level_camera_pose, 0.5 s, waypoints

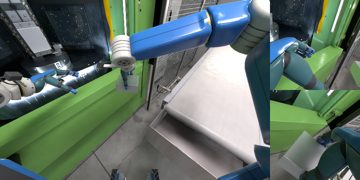R -37 313 398, 1 100 0, 12 0 99, 77, tips 15 4 125, 21 96 126, 4 96 126. L -267 269 337, 77 56 31, 31 9 -95, 96, tips 15 12 123, 21 -106 124, 4 -106 125. Base. Head 0 43. Camera 451, 0 69 73, 100 0 0
R491578350501600500512500599077t500500500i500500500m500500500 L433567334577556531531509405096t500500500i500500500m500500500 B500500500 E500500

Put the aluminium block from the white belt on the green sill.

R491577349500600501512499599062t502531497i499482502m500489500 L433567333576557531531510405096 B478537675
